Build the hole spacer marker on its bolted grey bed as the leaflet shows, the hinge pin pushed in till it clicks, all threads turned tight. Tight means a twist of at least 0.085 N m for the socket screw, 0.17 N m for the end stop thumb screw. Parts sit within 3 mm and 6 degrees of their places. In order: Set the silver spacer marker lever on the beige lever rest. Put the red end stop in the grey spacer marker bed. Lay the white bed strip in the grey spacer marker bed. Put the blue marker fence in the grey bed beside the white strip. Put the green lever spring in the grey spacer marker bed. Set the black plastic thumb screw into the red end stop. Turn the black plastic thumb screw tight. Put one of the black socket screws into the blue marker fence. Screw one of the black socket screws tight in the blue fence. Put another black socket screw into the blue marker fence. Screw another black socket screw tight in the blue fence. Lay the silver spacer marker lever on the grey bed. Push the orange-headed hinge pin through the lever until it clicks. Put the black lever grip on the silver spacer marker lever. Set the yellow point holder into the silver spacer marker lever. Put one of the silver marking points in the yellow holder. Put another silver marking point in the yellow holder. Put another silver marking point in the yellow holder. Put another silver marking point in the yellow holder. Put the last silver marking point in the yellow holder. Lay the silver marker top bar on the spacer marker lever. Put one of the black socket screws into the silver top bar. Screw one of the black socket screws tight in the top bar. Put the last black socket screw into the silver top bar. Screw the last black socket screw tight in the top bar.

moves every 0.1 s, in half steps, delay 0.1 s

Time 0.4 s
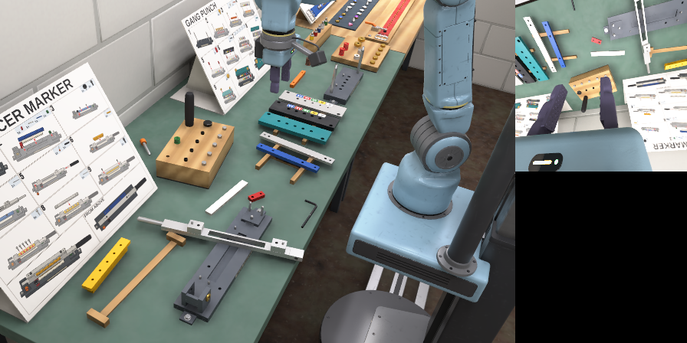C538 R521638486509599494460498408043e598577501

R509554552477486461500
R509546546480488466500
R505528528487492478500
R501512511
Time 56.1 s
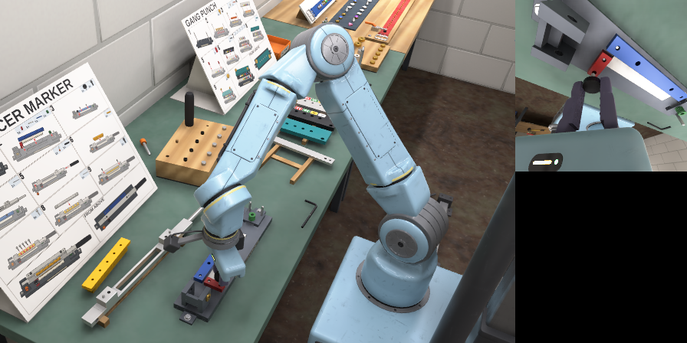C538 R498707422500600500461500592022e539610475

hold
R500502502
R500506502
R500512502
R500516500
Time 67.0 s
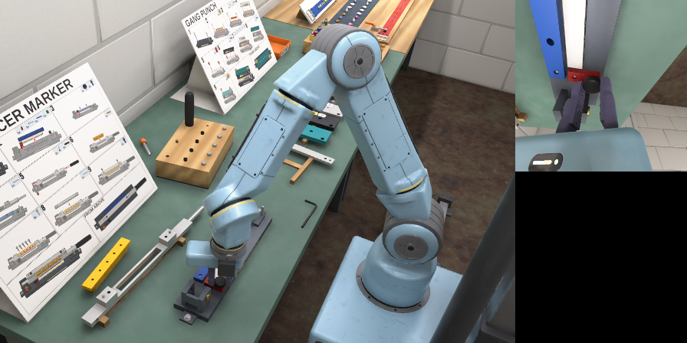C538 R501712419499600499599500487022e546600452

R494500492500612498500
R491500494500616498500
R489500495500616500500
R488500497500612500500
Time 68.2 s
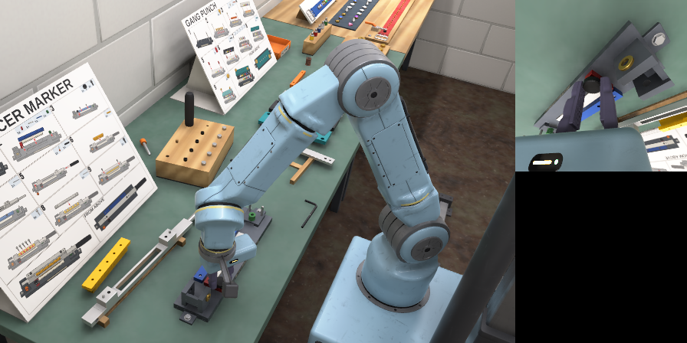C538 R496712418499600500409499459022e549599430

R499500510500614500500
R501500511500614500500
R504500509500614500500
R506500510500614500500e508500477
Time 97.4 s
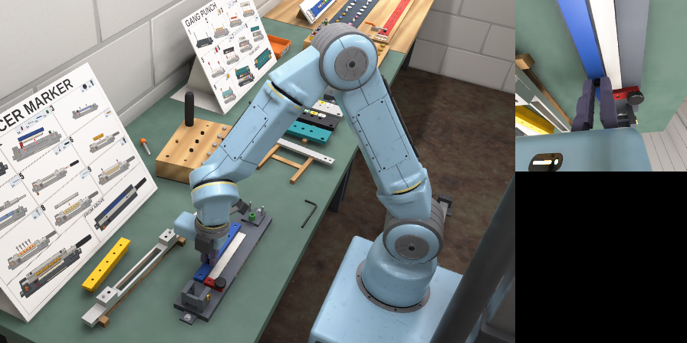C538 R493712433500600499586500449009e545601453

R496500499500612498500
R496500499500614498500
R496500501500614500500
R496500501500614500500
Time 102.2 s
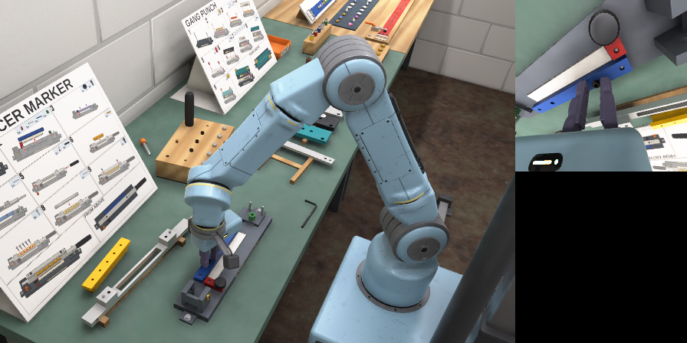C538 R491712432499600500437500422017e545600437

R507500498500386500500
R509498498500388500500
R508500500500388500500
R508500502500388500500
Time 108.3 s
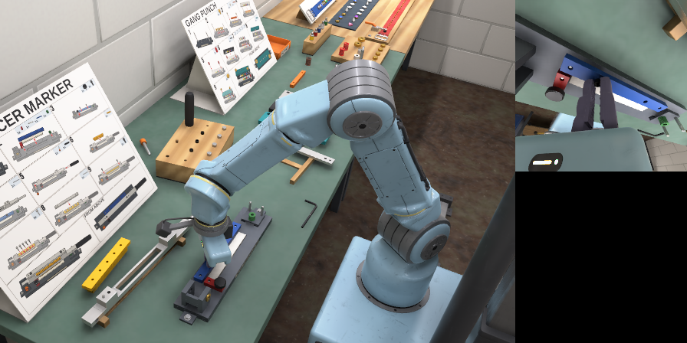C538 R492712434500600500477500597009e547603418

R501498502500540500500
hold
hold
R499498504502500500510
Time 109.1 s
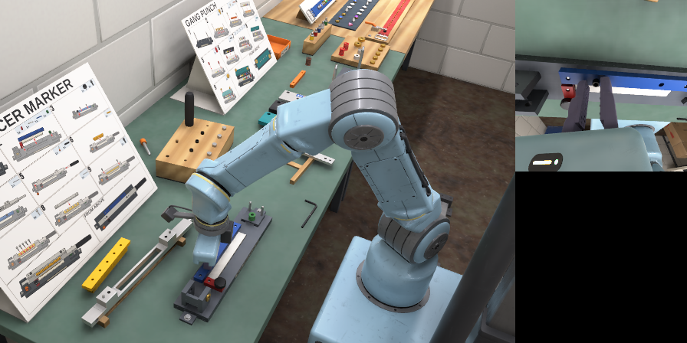C538 R492712435499600500511500599017e547604414

R501500504
R500502506500490500500
R499502506500460500500
R496500501500428500500
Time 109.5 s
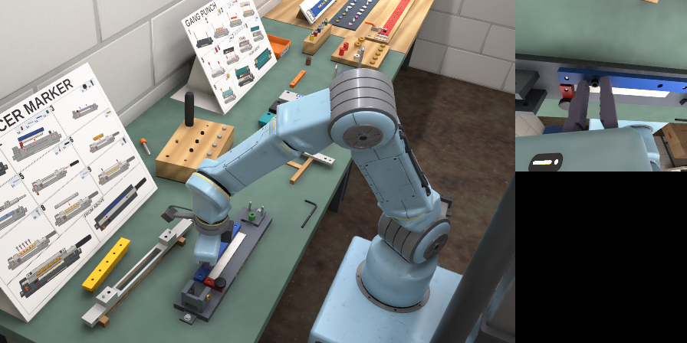C538 R492712435499600500508500600017e547603415

R492498498500404500500
R493500496500390500500
R495500497500388500500
R495500495500386500500
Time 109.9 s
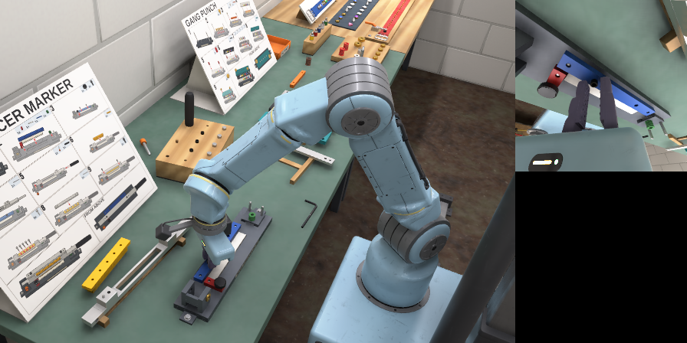C538 R491712435499600500445499583017e546602422

R496500493500386500500
R496500493500386500500
R498500491500388500500
R500500492500386500500
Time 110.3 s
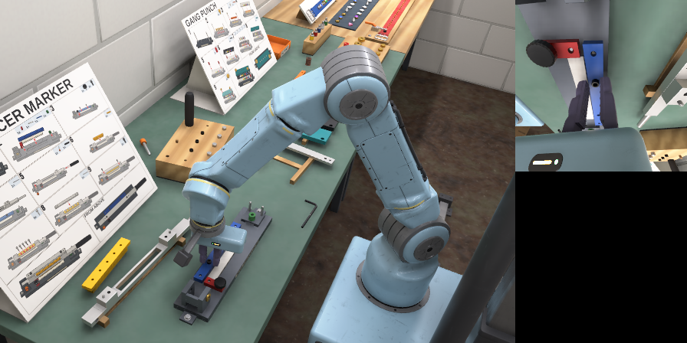C538 R490712434499600500401499512017e546601430

R502500492500386498500
R503500495500388500500
R505500495500388500500
R507500496500386500500e501498537
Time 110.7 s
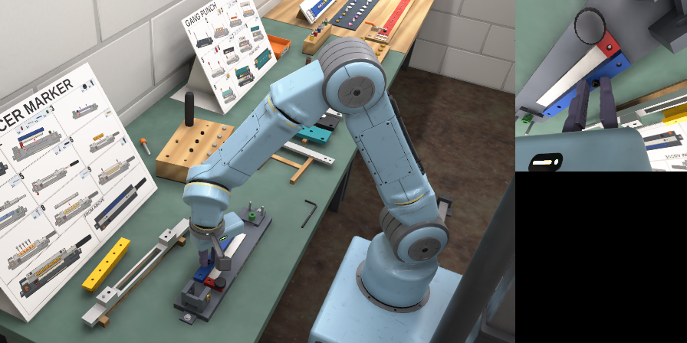C538 R490713432499600500426500433017e545600437

R507500496500386500500
R508500500500388500500
R508500500500384500500
R508500502500386500500
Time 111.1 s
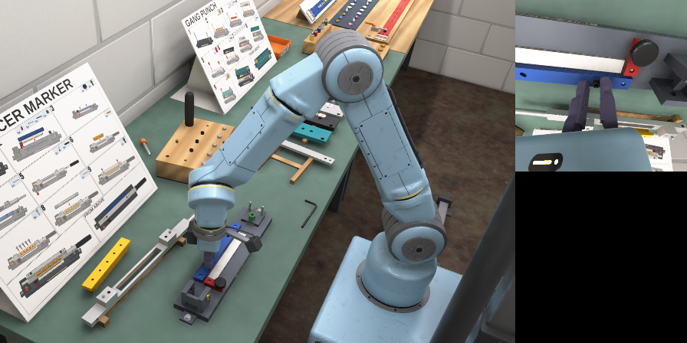C538 R492712432500600500513500401017e545600446

R507500504500386500500
R507500504500388500500
R505500505500386500500
R504500507500386500500
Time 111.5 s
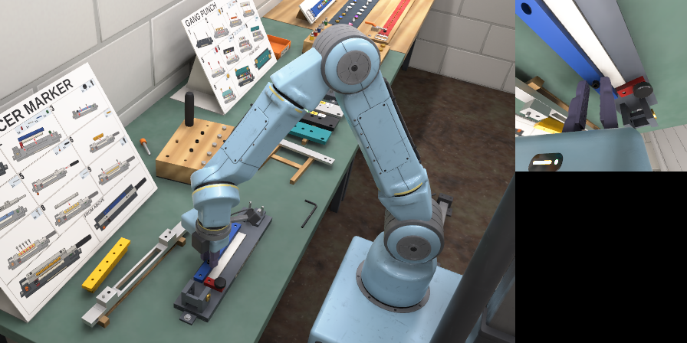C538 R494712432500600500577500437017e545601451

R502500509500388500500
R500500508500388500500
R498500508498384500500
R498500508498388500500
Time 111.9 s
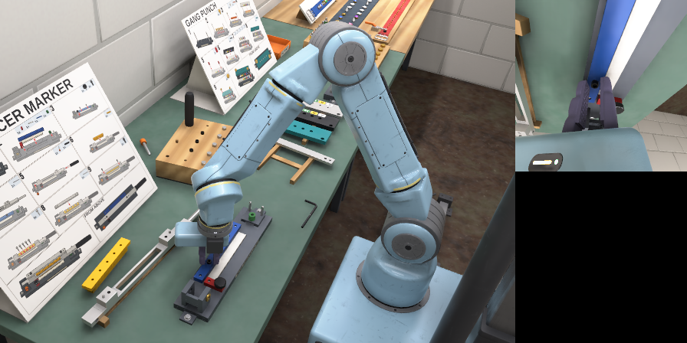C538 R494712434500600500598500518017e545602460

R496500507500388500500
R495500505500392500500
R493500504500390500500
R493502502500394500500
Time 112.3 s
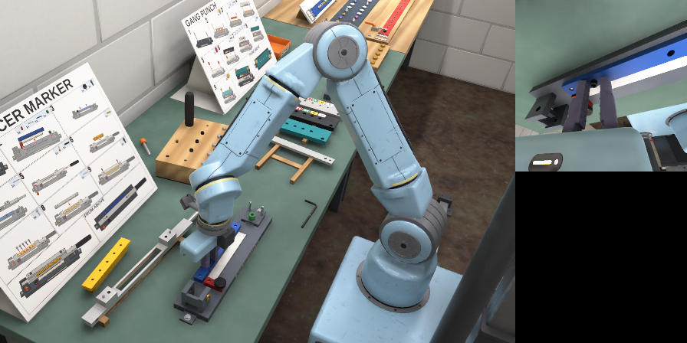C538 R493712435500600500552500586017e543605469

R494500499500406500500
R495500497500420500500
R497500497500454500500
hold
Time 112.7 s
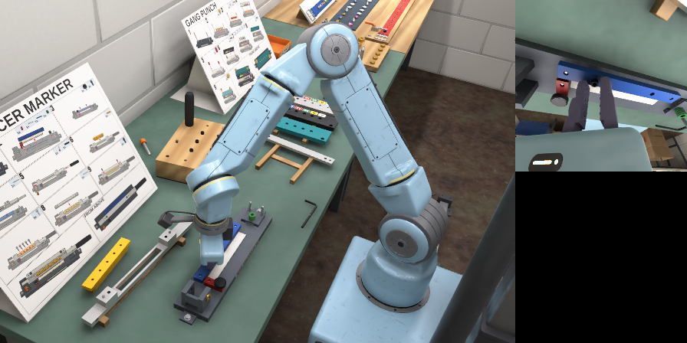C538 R492712435499600500483500599017e541609475

hold
hold
R500500500500500500483
hold
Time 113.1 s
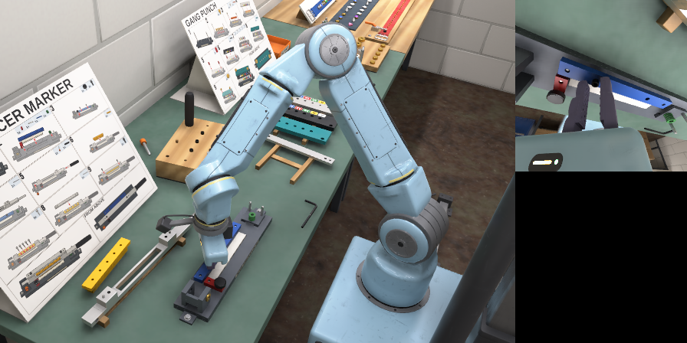C538 R492712435500600500477500597017e541609476

hold
hold
hold
hold
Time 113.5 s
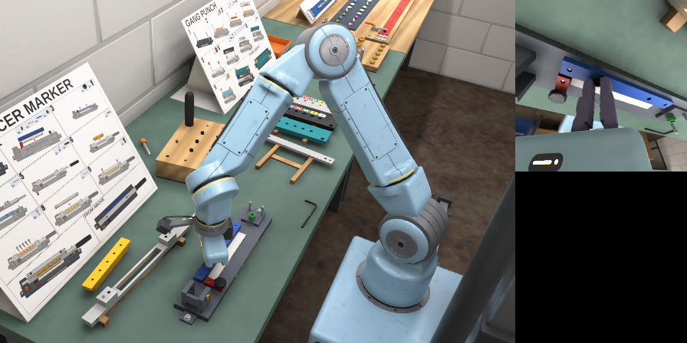C538 R492712435500600500476500597009e541610475

R499500504500518500500
R501500502500550500500
R501500502500580500500
R504500501500598500500
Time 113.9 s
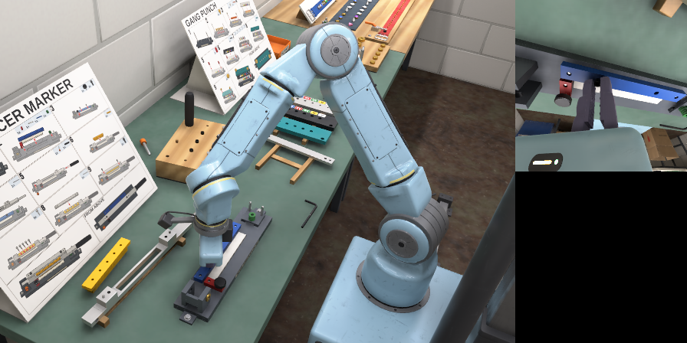C538 R492712435500600499501501600009e541609474

R504500501502608500500
R504498501502614499500
R504498501500614498500
R502500500500618500500
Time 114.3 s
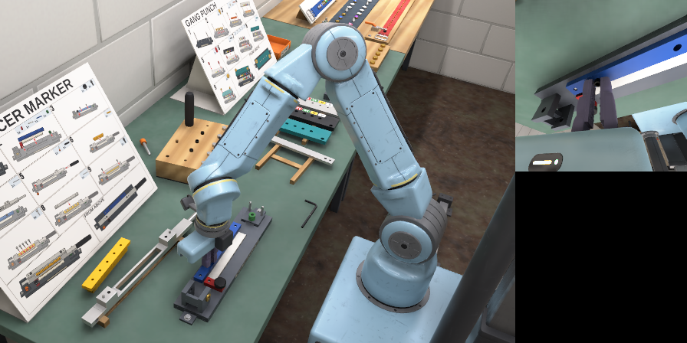C538 R493712434500600499572500569008e543605466

R502500500502616500500
R502498500502616499500
R502498500502618499500
R500498500502618499500
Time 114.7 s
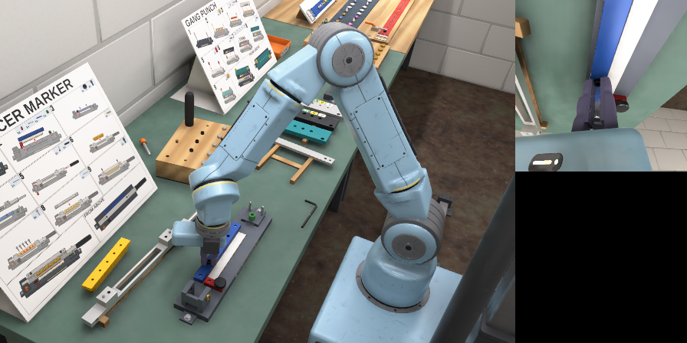C538 R493712433500600499599500490008e544602458

R500498500502616499500
R500498500502614500500
R500498500500618500500
R500498502500616498500
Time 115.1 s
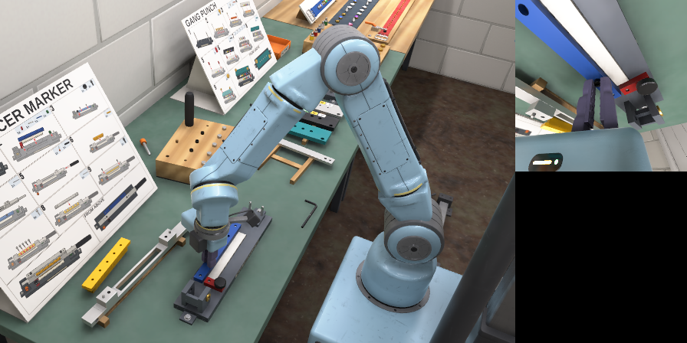C538 R492712432499600500558500418008e545601450

R500498502500618498500
R500498502500616498500
R499498504500616498500
R499498504500616498500
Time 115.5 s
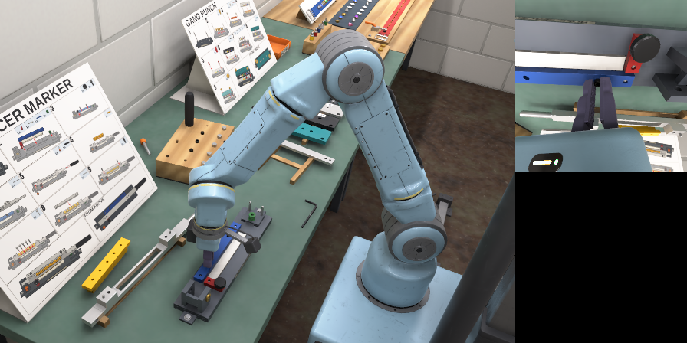C538 R491712432499600500475500403008e545600443

R501498504500616498500
R501498504500616498500
R501498504500616500500
R501498504498616500500
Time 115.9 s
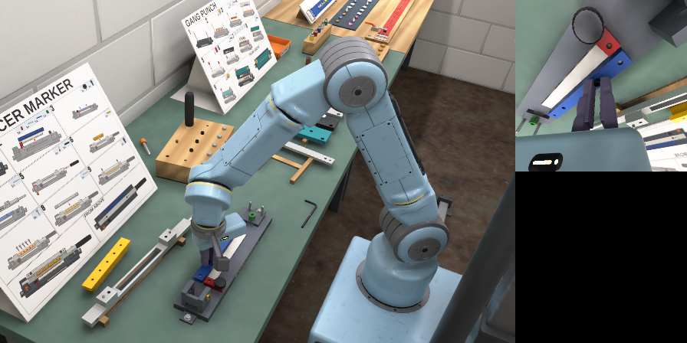C538 R491712433499600500410499456008e546600436

R503498505498616500500
R503498505500616500500
R503498505500614500500
R503498505500616500500e501504471
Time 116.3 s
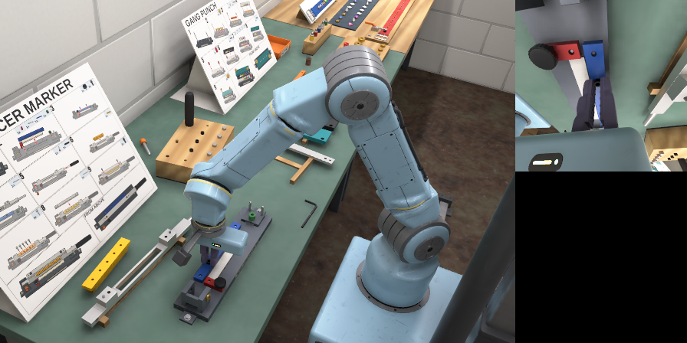C538 R491712434499600500408499540008e546601428

R503498505500614500500
R505498503500614500500
R503498503500610500500
R503498503500594500500
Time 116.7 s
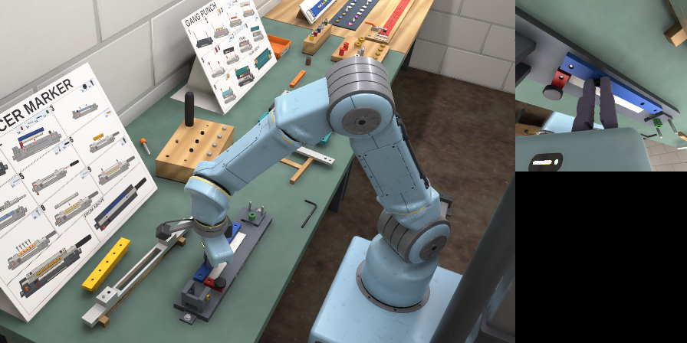C538 R492712434500600500470500595008e547602421

R503498503500568500500
R501498502500534500500
hold
hold
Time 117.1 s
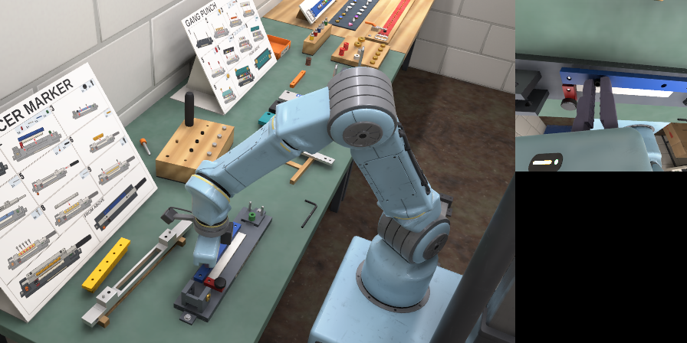C538 R492712434500600500511500599008e547603416

R499498504502498500510
R499498504502498500508
hold
hold
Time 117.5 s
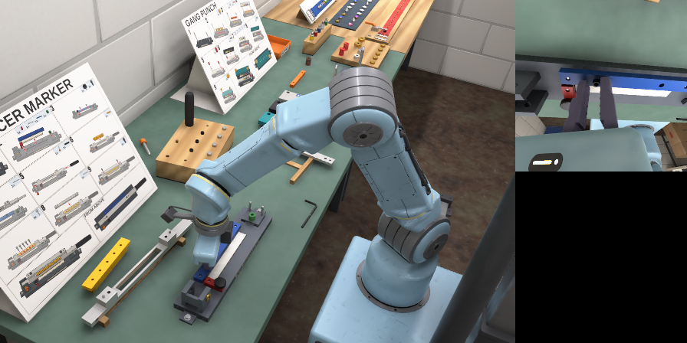C538 R492712435499600500511500599017e547603415

hold
R501500502
R503502505500496500500
R499502506498470500500
R496500501498438500500
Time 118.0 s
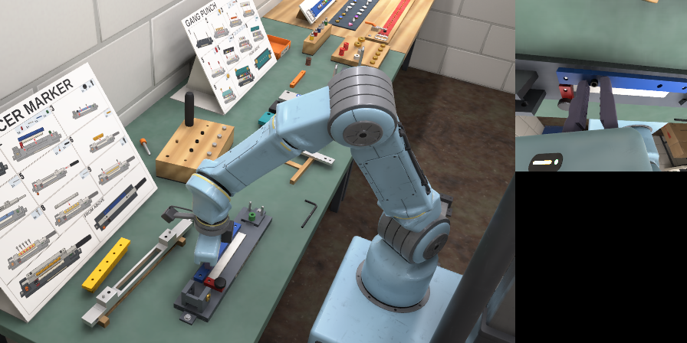C538 R492712436500600500507500600017e547603416

R494498500500410500500
R492500498500394500500
R493500496500386500500
R495500495500388500500
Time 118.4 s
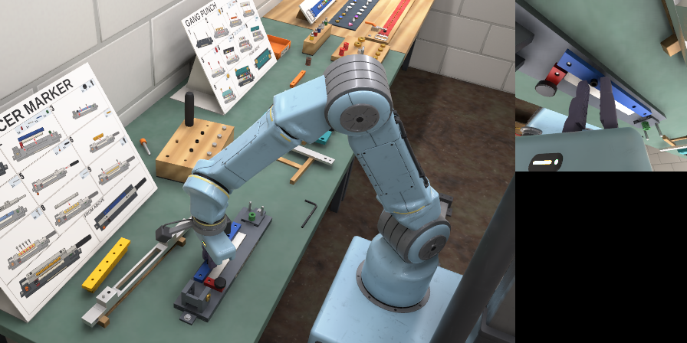C538 R491713435500600500440500580017e546602423

R496500493500386500500
R496500493500386500500
R498500493500388500500
R500500492500386500500
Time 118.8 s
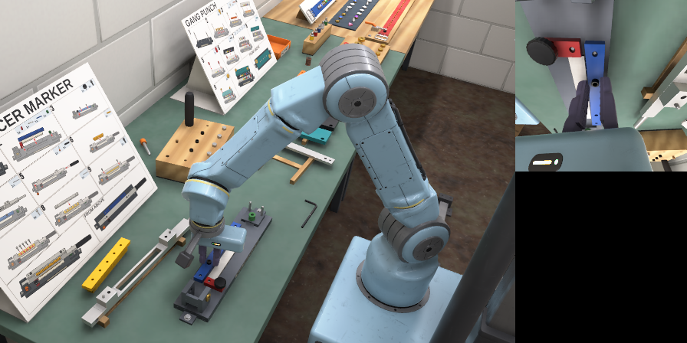C538 R490712434499600500400499508017e545601430

R502500492500386500500
R504500493500388500500
R505500495500386500500
R505500495500384500500
